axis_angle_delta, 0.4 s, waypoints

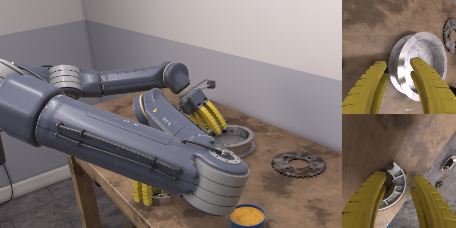R 335 -330 16, -20 -1 -98, -98 -3 20, 51. L 717 -300 34, 14 -56 -81, -33 -80 50, 45. Camera -330 -960 616, 72 58 -38, 59 -80 -10

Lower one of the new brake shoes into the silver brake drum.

right position: 0.0 0.0 0.0; rotation: 0.00 0.00 -1.00 0.5; gripper: 1.5
left position: 0.0 0.0 -0.1; gripper: 0.6
